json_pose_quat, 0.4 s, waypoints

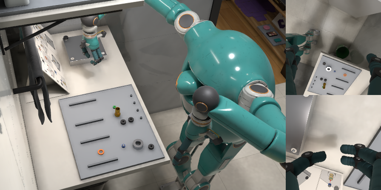R 416 -413 95, 0 -1 -100, -33 95 -1, 24, tips 0 -21 129, 12 20 131, -12 20 131. L 339 320 319, -1 0 -100, 96 26 -1, 126, tips 0 75 145, 12 -74 147, -12 -74 147. Base. Camera 849 885 1350, -33 -59 -74, -90 42 6
{"right": {"position": [0.416, -0.413, 0.095], "rotation": [0.001, 0.165, -0.986, 0.003], "gripper": 0.024, "thumb": [0.000, -0.021, 0.129], "index": [0.012, 0.020, 0.131], "middle": [-0.012, 0.020, 0.131]}, "left": {"position": [0.339, 0.320, 0.319], "rotation": [0.006, -0.607, -0.795, 0.002], "gripper": 0.126, "thumb": [0.000, 0.075, 0.145], "index": [0.012, -0.074, 0.147], "middle": [-0.012, -0.074, 0.147]}, "base": [0.000, 0.000, 0.000]}

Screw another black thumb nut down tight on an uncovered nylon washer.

{"right": {"position": [0.400, -0.312, 0.100], "rotation": [0.002, 0.547, -0.837, 0.003], "middle": [-0.012, 0.021, 0.131]}}
